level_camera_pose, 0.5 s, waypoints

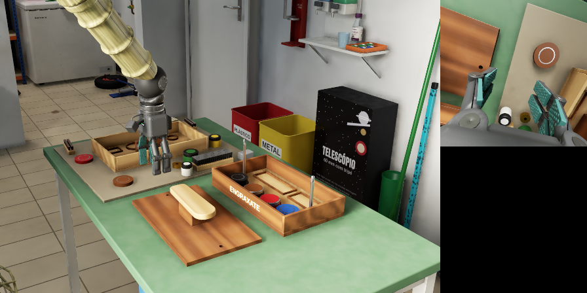R -179 564 1279, 0 100 -1, -53 1 85, 74. Camera 633, 0 37 93, 100 0 0
R455641570500600499447501585074

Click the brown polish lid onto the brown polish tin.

R433644571500600499447501585074
